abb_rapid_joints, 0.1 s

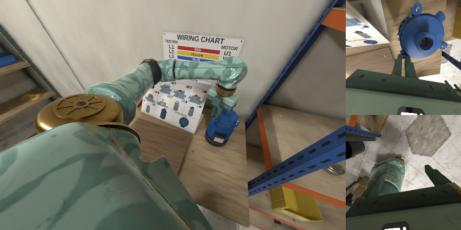R joints -10 43 -19 127 69 -114 81, 258 -288 -13, 0 -1 -100, -12 -99 1, 110. L joints 82 49 -75 101 123 -119 97, 483 259 215, 0 0 -100, 12 -99 0, 9. Torso joints 361. Base. Head 55 46. Camera 104 66 599, 40 57 -72, 82 -57 0
T_ROB_R: MoveAbsJ [-10.3,43.0,-19.0,127.1,69.1,-113.6,81.1], vmax, fine, tool0;
T_ROB_R: g_MoveTo 110.0;
T_ROB_L: MoveAbsJ [82.5,49.4,-75.1,100.9,122.7,-118.6,96.6], vmax, fine, tool0;
T_ROB_L: g_MoveTo 9.1;
Set_torso [360.9];
Set_base [0.0,0.0,0.0];
Set_head [55.0,46.0];

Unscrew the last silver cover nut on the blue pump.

T_ROB_R: MoveAbsJ [-10.3,43.0,-19.0,127.1,69.1,-113.6,81.2], vmax, fine, tool0;
T_ROB_L: MoveAbsJ [81.2,49.3,-73.2,100.9,122.9,-120.2,84.8], vmax, fine, tool0;
T_ROB_L: g_MoveTo 24.1;
Set_base [0.0,0.1,0.0];
